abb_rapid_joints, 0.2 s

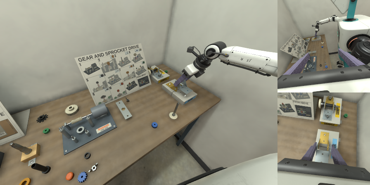R joints 95 70 -100 88 -89 62 3, 565 -427 958, 39 11 -92, 26 -97 0, 58. L joints 98 119 -62 124 -17 87 -53, 223 280 1244, 22 -86 -45, -97 -24 -2, 128. Torso joints 387. Base. Head -17 43. Camera 149 -25 1361, 69 -22 -69, -30 -95 0
T_ROB_R: MoveAbsJ [95.5,70.2,-100.0,87.9,-88.8,61.5,2.8], vmax, fine, tool0;
T_ROB_R: g_MoveTo 57.8;
T_ROB_L: MoveAbsJ [98.2,119.4,-61.8,123.6,-16.6,87.0,-53.3], vmax, fine, tool0;
T_ROB_L: g_MoveTo 128.0;
Set_torso [386.8];
Set_base [0.0,0.0,0.0];
Set_head [-17.3,43.4];

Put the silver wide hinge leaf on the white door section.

T_ROB_R: MoveAbsJ [94.9,70.1,-100.1,87.9,-89.1,60.9,2.9], vmax, fine, tool0;
T_ROB_R: g_MoveTo 47.6;
